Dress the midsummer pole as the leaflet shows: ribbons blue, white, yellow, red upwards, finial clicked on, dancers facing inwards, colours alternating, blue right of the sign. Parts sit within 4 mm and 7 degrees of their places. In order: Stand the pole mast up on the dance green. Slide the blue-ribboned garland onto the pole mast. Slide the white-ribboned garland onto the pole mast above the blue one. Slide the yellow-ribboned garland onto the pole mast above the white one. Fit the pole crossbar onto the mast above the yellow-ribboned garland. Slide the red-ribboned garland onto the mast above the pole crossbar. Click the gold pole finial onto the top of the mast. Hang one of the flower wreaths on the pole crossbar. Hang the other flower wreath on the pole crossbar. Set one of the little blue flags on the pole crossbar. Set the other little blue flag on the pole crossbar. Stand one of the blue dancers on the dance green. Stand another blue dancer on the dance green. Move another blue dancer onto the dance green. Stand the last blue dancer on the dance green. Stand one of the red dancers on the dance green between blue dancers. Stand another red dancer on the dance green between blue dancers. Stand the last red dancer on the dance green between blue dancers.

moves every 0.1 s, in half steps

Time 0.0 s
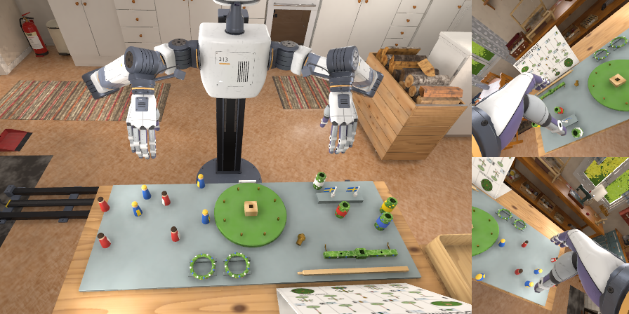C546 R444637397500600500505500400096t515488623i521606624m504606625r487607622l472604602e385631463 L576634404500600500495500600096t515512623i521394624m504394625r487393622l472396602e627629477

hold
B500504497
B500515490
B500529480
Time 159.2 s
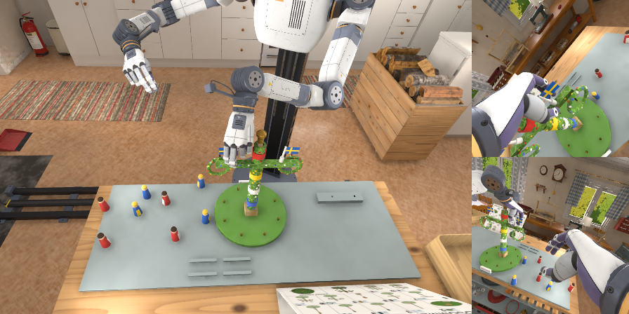C546 R432624450544582464509456411036t515521625i524572625m507572626r490540566l479539559e428605566 L503640386505600495523503597030t516476625i524431625m506430625r490459560l478460554e578623443

R399506593496478522500 L496438504t499502500i500498500m500499500r500500502e489470481
R399506593498480522500 L498430506498500500500r500500502l500500503
R399506593502480522500 L499426508498502504500r500500502e495470482
R401506593504480524500 L507426515495506508500t500501500i500498500m500499500r500500502l500500502e522470472
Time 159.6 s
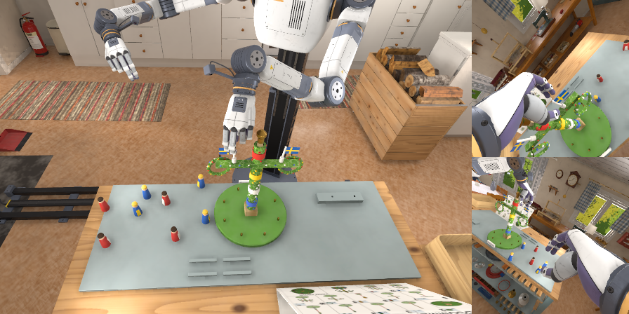C546 R411626470535588468529457414036t515521625i524572625m507572626r490540566l479539559e427600573 L503626387503600494523505597034t515478625i524429625m506429625r490459563l478461558e577617439

R407506588504482522500 L526436530486518523500r500500502e570502475
R412506584504482522500 L547446549477530536500r500500502e609544494
R414504582506482523500 L572464561474540548500e645576522
R416504582508484523500 L590476561474548556500r500501501e677584549
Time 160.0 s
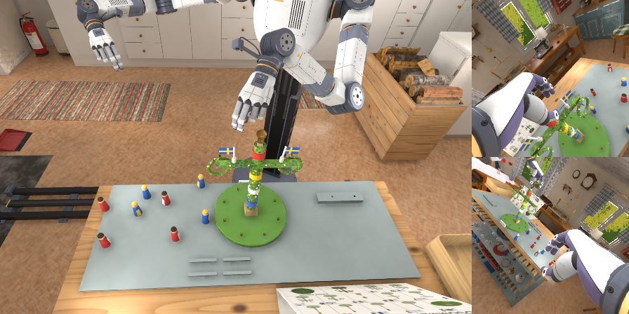C546 R391627488524593474546465418036t515521625i524572625m507572626r490540566l479539559e426596571 L510614395478596482538526589036t515478625i524427625m506428625r490459565l478461559e597624437

R429506569509486521500 L607498546484552553500r500501501e702566565
R448506550507490515500 L619520525499552544500
R468504530505494508500 L620530509512548533500
R485504511 L610530502523542522500e649464549
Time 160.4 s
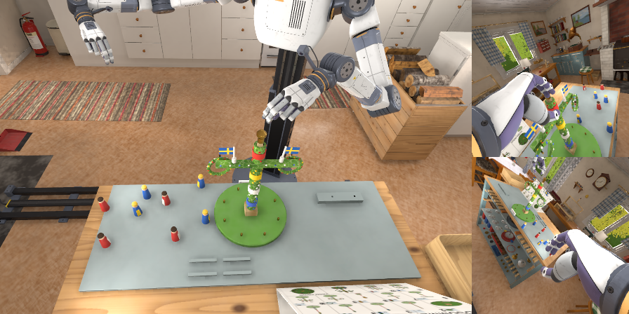C546 R379627500515596478555473421036t515521625i524572625m507572626r490540566l479539559e424594567 L533616403444582493556544570036t515479625i524427625m506428625r490460566l478461559e639631451

L602528499531538512500e591476541
L598528505542540503500e552484526
L597528515552544496500e534474502
L583518518551540492500e521472487
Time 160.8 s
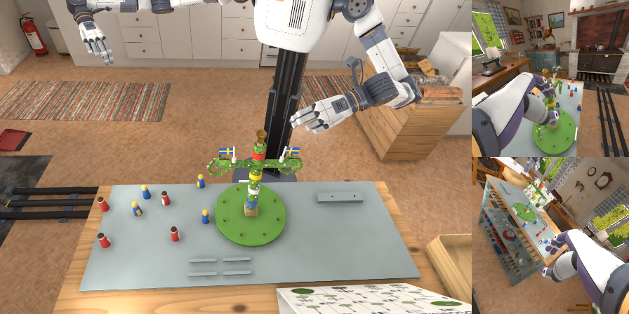C546 R378628500515597479556474421036t515521625i524572625m507572626r490540566l479539559e424593566 L553622406445577533574527562036t515479625i524427625m506428625r490460566l478461559e653625456

L563512515541532493500
L537508509524520496500
hold
hold
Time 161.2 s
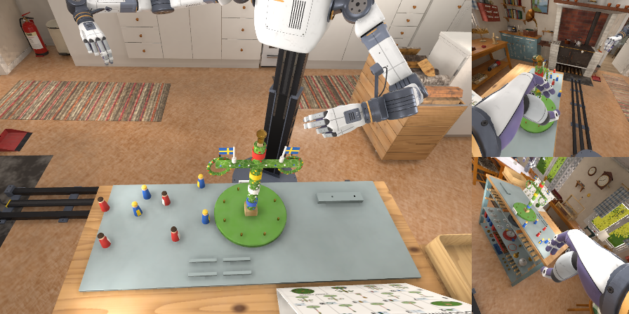C546 R378628500515597479556474421036t515521625i524572625m507572626r490540566l479539559e424594566 L563623409454570555584513553036t515479625i524427625m506428625r490460566l478461559e654623454

hold
hold
B501498503
B503495511
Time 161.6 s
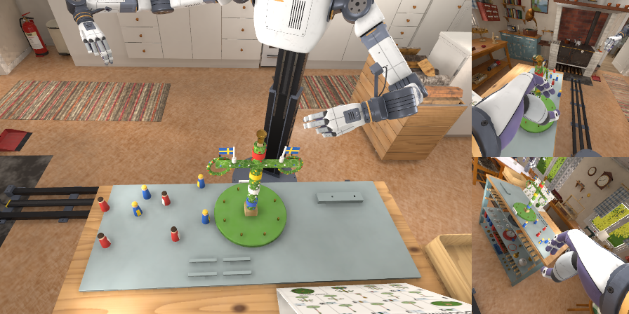C546 R378628500515597479556474421036t515521625i524572625m507572626r490540566l479539559e424594566 L563623409454570555583513554036t515479625i524427625m506428625r490460566l478461559e654622454

B505490522
B508484533
B511479543
B512474552
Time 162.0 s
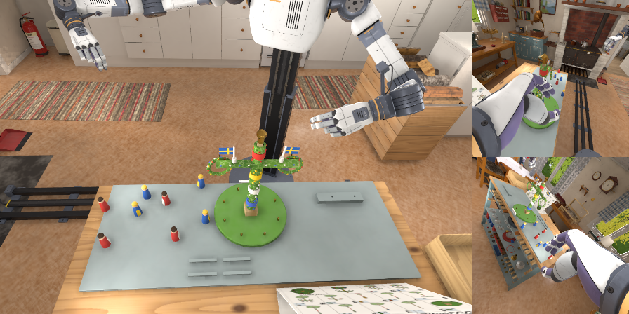C546 R376628483517597481563474427036t515521625i524572625m507572626r490540566l479539559e415594553 L568623409449570551578513561036t515479625i524427625m506428625r490460566l478461559e655622462

B512469559
B513465567
B513461572
L500500500 B512457577
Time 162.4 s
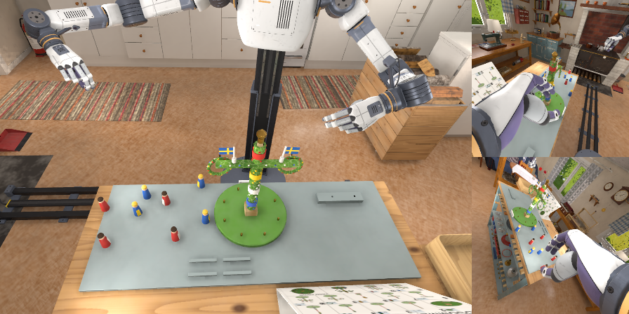C546 R376628449520597484576474440036t515521625i524572625m507572626r490540566l479539559e401594525 L579623413440570540565513575036t515479625i524427625m506428625r490460566l478461559e653622482

B510454580
B507452582
B504452582
B502454580
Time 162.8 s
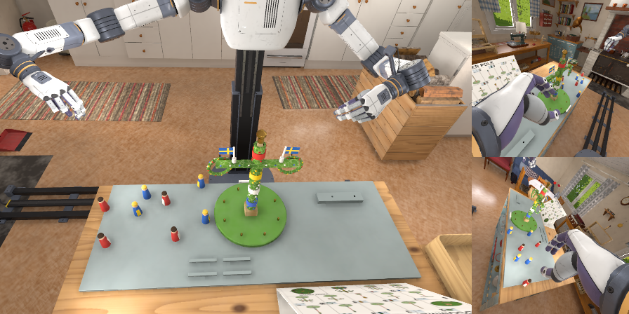C546 R383628411524597490588474460036t515521625i524572625m507572626r490540566l479539559e389594490 L588623425433570524545513588036t515479625i524427625m506428625r490460566l478461559e645622510

B499456577
B496458574
B494462568
B493466561
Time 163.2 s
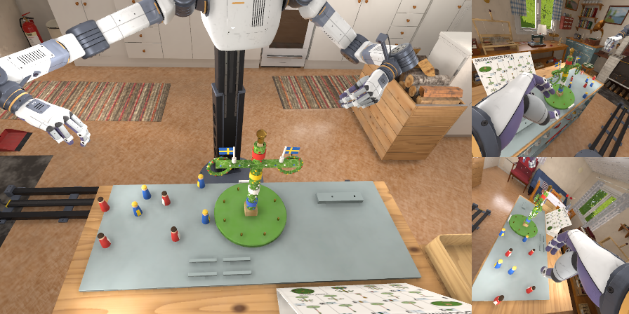C546 R397628383525597495595474480036t515521625i524572625m507572626r490540566l479539559e386594462 L594623441429570509525513596036t515479625i524427625m506428625r490460566l478461559e631622537

B493471553
B493476546
B493482537
B495487526
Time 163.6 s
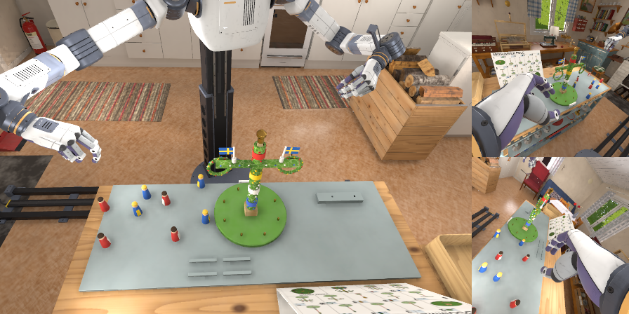C546 R409628369526597499596474494036t515521625i524572625m507572626r490540566l479539559e387594446 L596623455428570499511513599036t515479625i524427625m506428625r490460566l478461559e619622554

B497493515
hold
hold
hold
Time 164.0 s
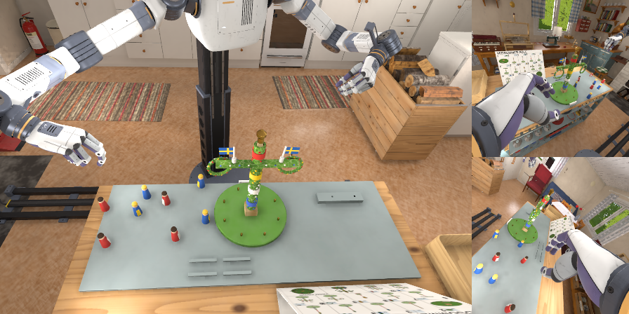C546 R412628367526597499597474496036t515521625i524572625m507572626r490540566l479539559e388594443 L597623458428570497509513599036t515479625i524427625m506428625r490460566l478461559e617622557

hold
hold
hold
hold
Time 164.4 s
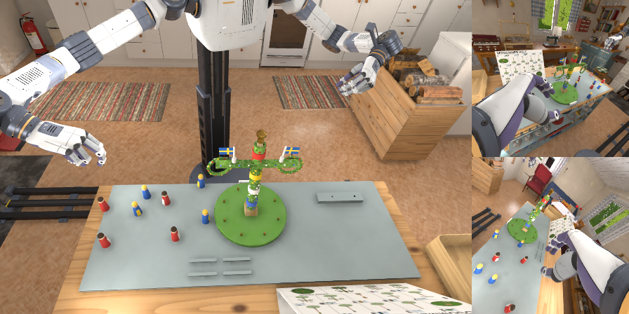C546 R412628367526597499597474496036t515521625i524572625m507572626r490540566l479539559e388594443 L597623458428570497509513599036t515479625i524427625m506428625r490460566l478461559e617622557

R500508500e500508500 L500508500e500508500
R502520500e500520500 L500520500e500520500
R502532500e500532500 L500534500e500532500
R500542500e500540500 L500542500e500540500
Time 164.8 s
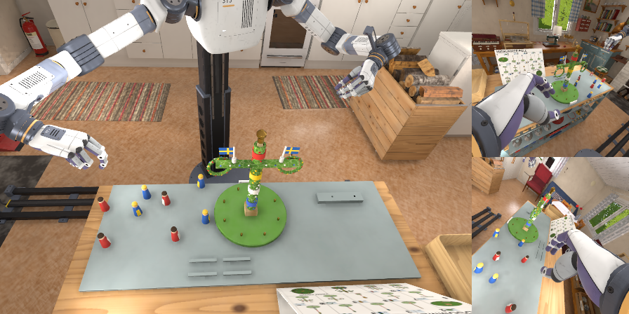C546 R412632367526597499597474496036t515521625i524572625m507572626r490540566l479539559e388597443 L597627458428570497509513599036t515479625i524427625m506428625r490460566l478461559e617626557

R498552500e502546500 L500550500e498546502
R500550500e502546500 L500550500e498546500
R500548500e500544500 L500548500e498544500
R500540500e500540500 L500540500e500540500
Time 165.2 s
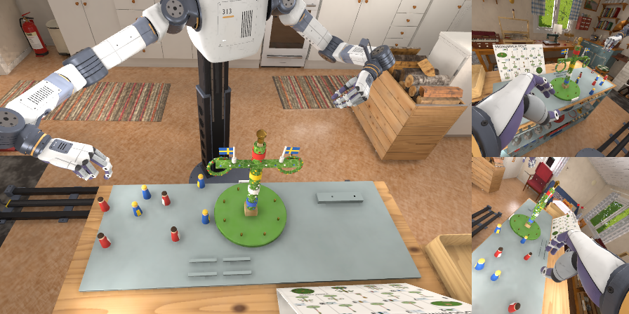C546 R412642367526597499597474496036t515521625i524572625m507572626r490540566l479539559e388607443 L597638458428570497509513599036t515479625i524427625m506428625r490460566l478461559e617636557

R500540500e500540500 L500540500e500540500
R500538500e500540500 L500538500e502540500
R500544500e500544500 L500544500e500544500
R500540500e500542500 L500542500e500542500
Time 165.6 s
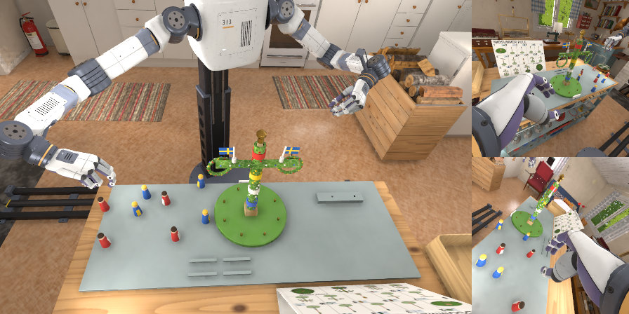C546 R412651367526597499597474496036t515521625i524572625m507572626r490540566l479539559e388616443 L597647458428570497509513599036t515479625i524427625m506428625r490460566l478461559e617645557

R500540500e500540500 L500542500e500540500
R500542500e500540500 L500540500e500540500
R500542500e500540500 L500540500e500540500
R500538500e500540500 L500538500e500540500
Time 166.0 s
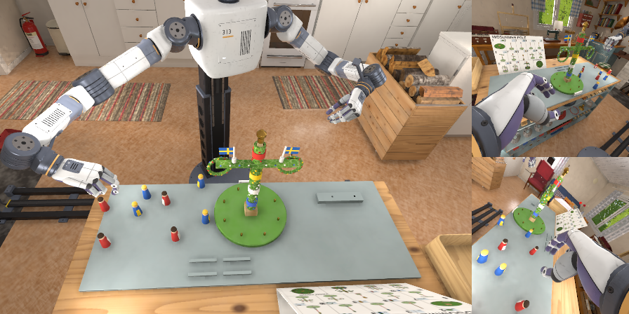C546 R412660367526597499597474496036t515521625i524572625m507572626r490540566l479539559e388624443 L597655458428570497509513599036t515479625i524427625m506428625r490460566l478461559e617653557

R500538500e500540500 L500540500e500540500
R500538500e500540500 L500538500e500540500
R500540500e500540500 L500538500e502540500
R500536500e498540500 L500536500e502540498
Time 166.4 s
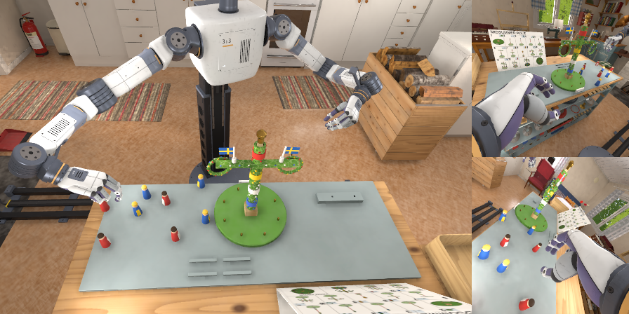C546 R412668367526597499597474496036t515521625i524572625m507572626r490540566l479539559e388633443 L597664458428570497509513599036t515479625i524427625m506428625r490460566l478461559e617662557

R500526500e498534500 L500526500e504534498
R500514500e500522500 L500516500e502522498
hold
L500500500
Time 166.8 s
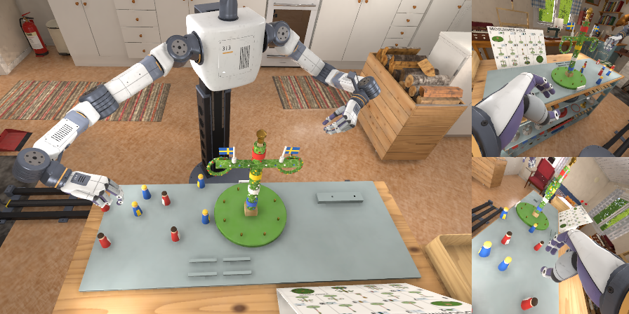C546 R412672367526597499597474496036t515521625i524572625m507572626r490540566l479539559e388638443 L597667458428570497509513599036t515479625i524427625m506428625r490460566l478461559e617667557

hold
hold
R518498503486494493500t500503500i500499500m500499500
R536494507471490486500t501508499i499497500m500497499r500500499
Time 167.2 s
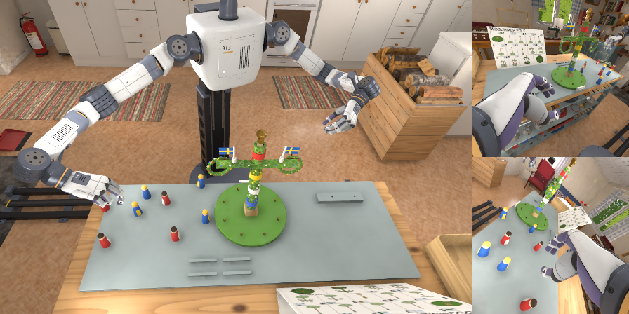C546 R414672367528596496596472499036t515522625i524572625m507572626r490540566l479539559e387638444 L597668457428570497509513599036t515479625i524427625m506428625r490460566l478461559e617667557

R553488514457484479500t500502500i500497500m500497500r501500500e456492551
R567484519450480474500i500498500r500500501e458494555
R568488525452482476500t500498500r500500501e466508554
R562492531459488481500e478534551
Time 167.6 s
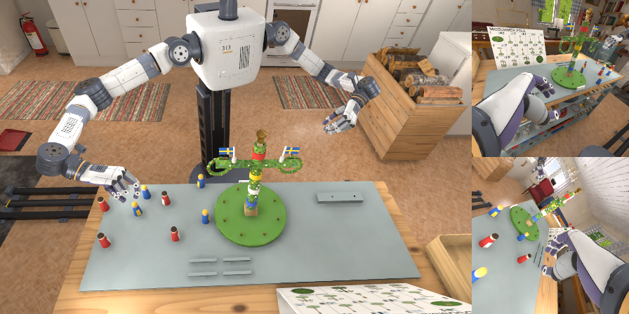C546 R427669370544585470590461521030t515524625i524569625m507569626r490540566l479539559e379638455 L597667458428570497509513599036t515479625i524427625m506428625r490460566l478461559e617667557

R556494532463492483500e488554549
R552496534463492483500e497564548
R566496553457492483500e504580562
R587496574449494480500e512600585
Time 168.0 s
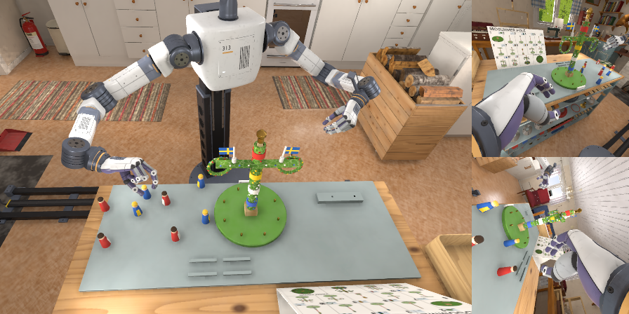C546 R440667377555568451583460538030t515524624i524569625m507569626r490540566l479539559e377651466 L597667458428570497509513599036t515479625i524427625m506428625r490460566l478461559e617667557

R598496587439498480500e527614598
R602490586431502479500e547616600
R603486576429506479500e567612593
R600484563429510479500e586606582
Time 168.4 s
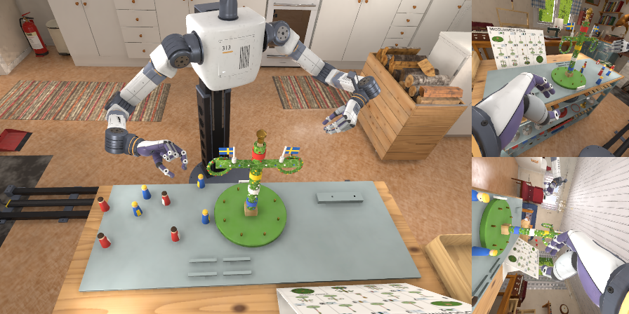C546 R461663393561529426579471554030t515524624i524569625m507569626r490540566l479539559e386675487 L597667458428570497509513599036t515479625i524427625m506428625r490460566l478461559e617667557

R585484546439508482500e588588560
R566486529453506487500e576562536
R548492505473504492500
R531498484
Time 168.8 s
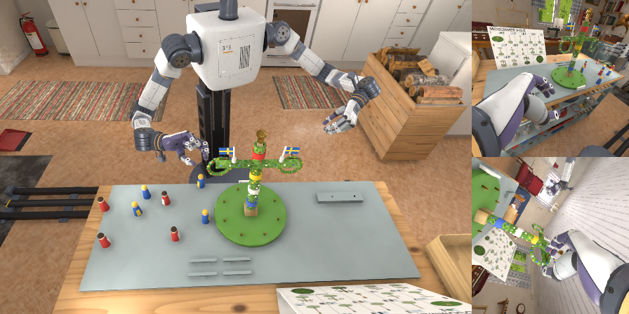C546 R476659400558495418580483557030t515524624i524569625m507569626r490540566l479539559e402689495 L597668458428570497509513599036t515479625i524427625m506428625r490460566l478461559e617667557

R515500481498498500500
hold
hold
hold
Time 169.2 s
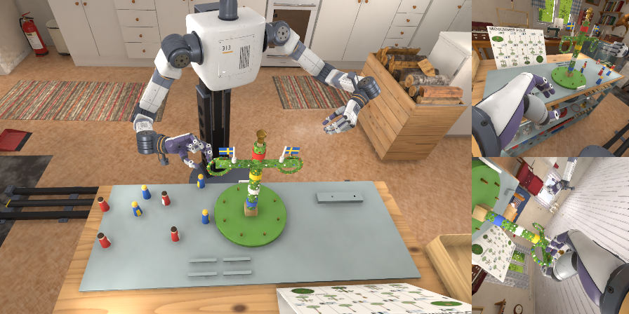C546 R478659397558495419580483558030t515524624i524569625m507569626r490540566l479539559e403689492 L597668458428570497509513599036t515479625i524427625m506428625r490460566l478461559e617667557

R507498490
R513498481500500498500
R518496471
R522498470
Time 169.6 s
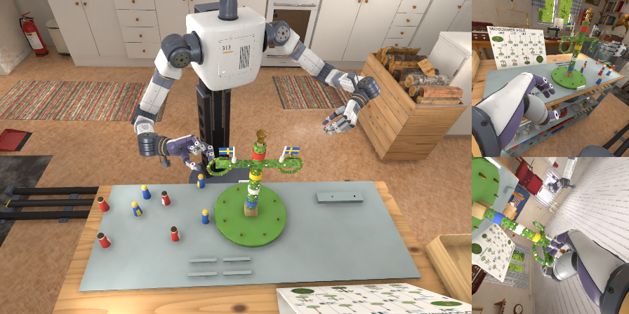C546 R481659394558494419579482558030t515524624i524569625m507569626r490540566l479539559e405690489 L597668458428570497509513599036t515479625i524427625m506428625r490460566l478461559e617667557

R520496471
R516498479t500505500i500495500m500494500
R507498488
R502500496t500505500i500495500m500494500
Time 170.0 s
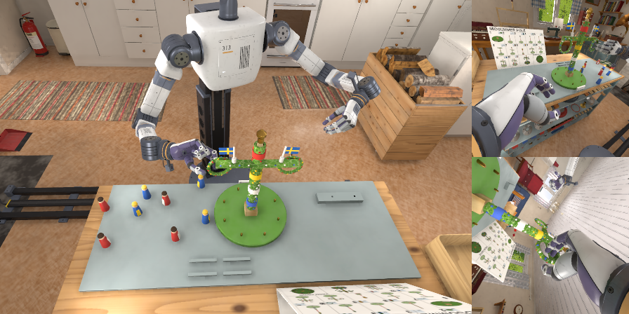C546 R484658389558494419579482558023t515528624i524566626m507565626r490540566l479539559e407690483 L597668458428570497509513599036t515479625i524427625m506428625r490460566l478461559e617667557

Rt500504500i500494500m500494500
Rt500504500i500495500m500494500
Rt500504500i500494500m500494500
Rt500504500i500494500m500494500
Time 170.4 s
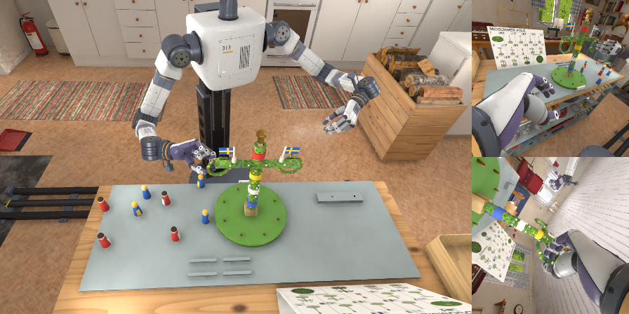C546 R484658389558494419579482558012t515532624i524560626m507558626r490540566l479539559e407690483 L597668458428570497509513599036t515479625i524427625m506428625r490460566l478461559e617667557

Rt500505500i500494500m500494500
Rt499500500m500499499
Rt500506498i499498499m499497498r500500499
Rt501510497i499497498m499496497r500500497l500500498
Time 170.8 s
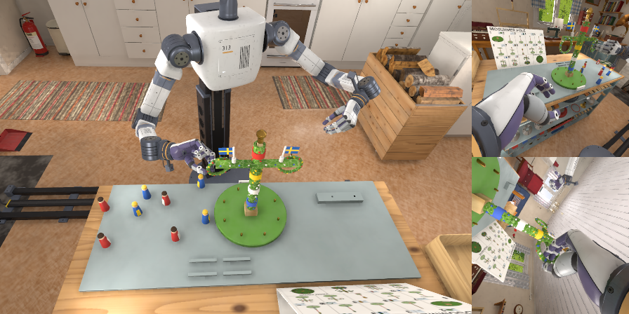C546 R484658389558494419579482558009t515532625i524556626m507556626r490540566l479539559e407690483 L597668458428570497509513599036t515479625i524427625m506428625r490460566l478461559e617667557

Ri499498498
Ri499496498m500495498r500500497l501500497
Rr500500497
R500494500r500500497l501501498e492494497
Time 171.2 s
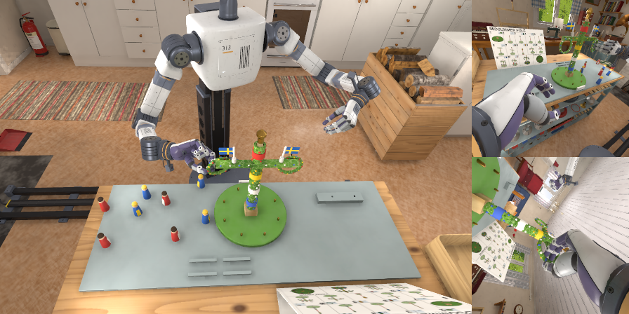C546 R484658389558494419579482558008t515533625i524557625m507556626r490540563l479539556e407690483 L597668458428570497509513599036t515479625i524427625m506428625r490460566l478461559e617667557

R500490500i499496499r500500497l500500498e490494495
R500492500
R502498500500504500500r500501497l500500498
R504500506496518500500
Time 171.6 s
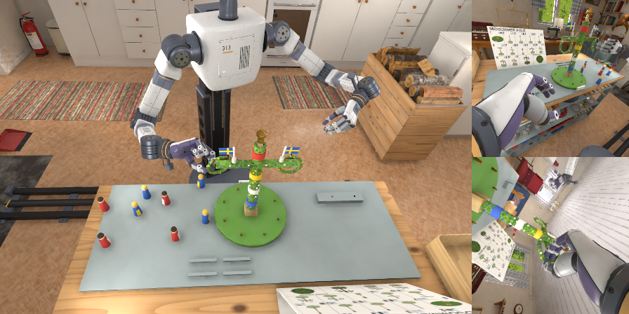C546 R484657389557494418580482557008t515533625i523556625m507556626r490540560l479540554e405689483 L597668458428570497509513599036t515479625i524427625m506428625r490460566l478461559e617667557

R507502513492532499500
R509502515492540499500r500501499l500501499
R509502515492540499500
R503500508494526500500e498502528
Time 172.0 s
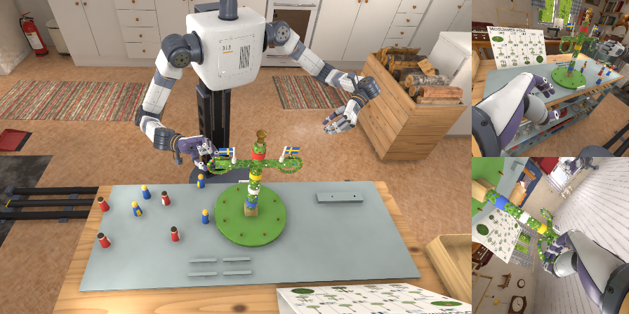C546 R485657391534489407592485535008t515533625i523556625m507556626r490541558l479541552e407692492 L597667458428570497509513599036t515479625i524427625m506428625r490460566l478461559e617667557

R500500504
R500504500
R500508500
R502508500
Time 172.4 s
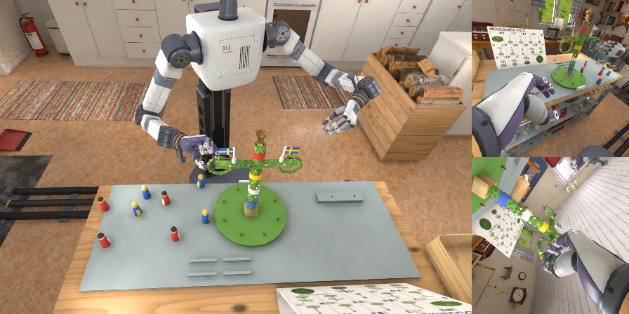C546 R485657392530488405594485532008t515533625i523556625m507556626r490541558l478541552e407692494 L597668458428570497509513599036t515479625i524427625m506428625r490460566l478461559e617667557

R500506500
hold
hold
hold
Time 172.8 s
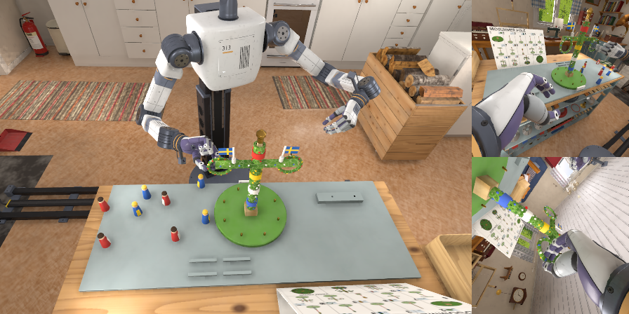C546 R485658392530488405594485532008t515533625i523556625m507556626r490541558l478541552e407692495 L597668458428570497509513599036t515479625i524427625m506428625r490460566l478461559e617667557

Rt500505499i500498500m500498499
Rt500501500i500499500m500499500
Rt500498500i500502500m500502500
Rt500496500i500504500m500504500
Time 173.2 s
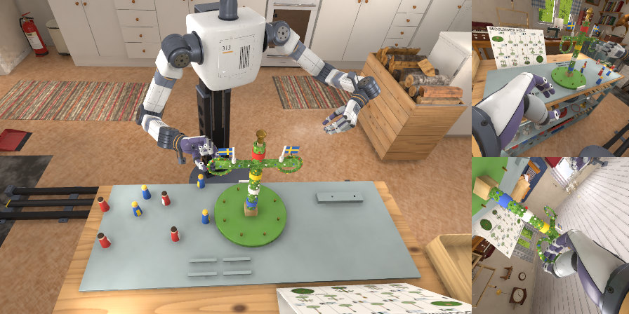C546 R485658392530488405594485532011t515531625i523557626m507557626r490541558l478541552e407692495 L597668458428570497509513599036t515479625i524427625m506428625r490460566l478461559e617667557

Rt500490499i501513500m500514499r500500502l500500502
R500502504i500512500l500500503
R495502520t500495500i500508500r500499506l500499503
R485506535502500500500m499503500l500500503
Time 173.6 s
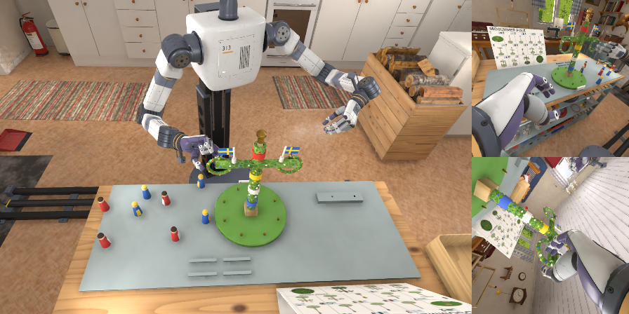C546 R484659394530488405594485532032t515523624i524569626m507570625r491541562l478540555e407692496 L597668457428570497509513599036t515479625i524427625m506428625r490460566l478461559e617667557

R474510532510502495500t500501500r500499505l500500502
R459518517523506490500t500497500i500504500m500503500l500500502
R438528502541512483500
R416538492558516476500m500503500l501499503
